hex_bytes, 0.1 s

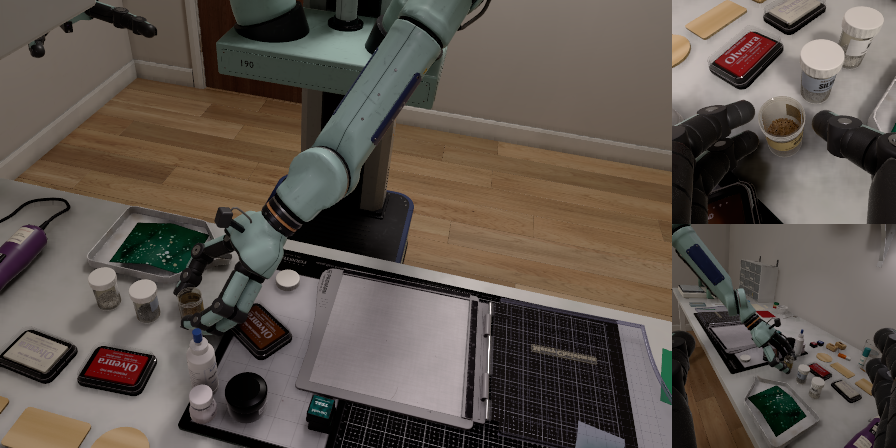R -380 386 912, 62 7 -78, -77 -11 -62, 152, tips 0 -92 177, 15 90 178, -15 90 178. L -180 654 569, -68 64 -35, -46 0 89, 49, tips 0 37 177, 15 -35 178, -15 -35 178. Camera 690, 4 65 76, 100 -5 0

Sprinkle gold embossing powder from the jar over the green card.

800800800800800800000800800800800800800800800800800800800800800800AF48007E780080081B80080081C7FF
